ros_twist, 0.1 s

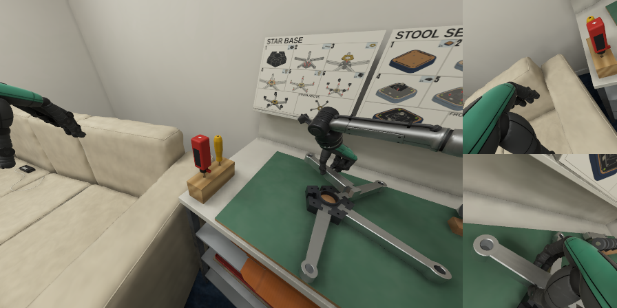R 618 -342 90, -1 -1 -100, 24 -97 1, 24, tips 15 27 124, 24 66 125, 7 67 125, -10 42 56, -22 42 51. L 458 363 285, 0 -1 -100, -98 20 0, 96, tips 15 12 123, 21 -106 124, 4 -106 125, -13 -107 122, -28 -104 102. Base. Head 0 20. Camera 192 0 434, 84 0 -54, 0 -100 0

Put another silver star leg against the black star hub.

right_twist: {linear: {x: 0.149, y: 0.074, z: -0.012}, angular: {x: -0.02, y: -0.01, z: -0.69}}
right_gripper: {position: 0.010}
right_thumb: {thumb_x: 0.000, thumb_y: 0.000, thumb_z: 0.000}
right_index: {index_x: 0.000, index_y: 0.000, index_z: 0.000}
right_middle: {middle_x: 0.000, middle_y: 0.000, middle_z: 0.000}
right_ring: {ring_x: 0.000, ring_y: 0.000, ring_z: 0.000}
right_little: {little_x: 0.000, little_y: 0.000, little_z: 0.000}
left_twist: {linear: {x: 0.000, y: 0.000, z: 0.000}, angular: {x: 0.00, y: 0.00, z: 0.00}}
left_gripper: {position: 0.096}
left_thumb: {thumb_x: 0.000, thumb_y: 0.000, thumb_z: 0.000}
left_index: {index_x: 0.000, index_y: 0.000, index_z: 0.000}
left_middle: {middle_x: 0.000, middle_y: 0.000, middle_z: 0.000}
left_ring: {ring_x: 0.000, ring_y: 0.000, ring_z: 0.000}
left_little: {little_x: 0.000, little_y: 0.000, little_z: 0.000}
cmd_vel: {linear: {x: 0.000, y: 0.000}, angular: {z: 0.00}}
head: {pan: 0.00, tilt: 0.00}
